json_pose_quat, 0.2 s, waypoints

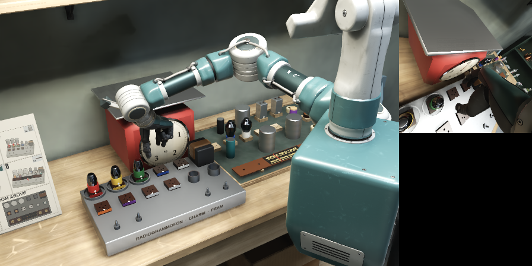R 614 -170 151, 1 -1 -100, 9 -100 1, 53, tips 15 13 125, 24 81 125, 6 80 125, -10 39 65, -21 40 58. Base. Camera -49 640 779, 46 -74 -49, -86 -52 -3
{"arm": {"position": [0.614, -0.170, 0.151], "rotation": [0.003, 0.999, 0.045, 0.006], "gripper": 0.053, "thumb": [0.015, 0.013, 0.125], "index": [0.024, 0.081, 0.125], "middle": [0.006, 0.080, 0.125], "ring": [-0.010, 0.039, 0.065], "little": [-0.021, 0.040, 0.058]}, "base": [0.000, 0.000, 0.000]}

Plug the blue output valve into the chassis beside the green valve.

{"arm": {"position": [0.576, -0.213, 0.150], "rotation": [0.001, 0.995, 0.097, 0.001], "middle": [0.006, 0.081, 0.125], "ring": [-0.010, 0.040, 0.065], "little": [-0.022, 0.039, 0.059]}}
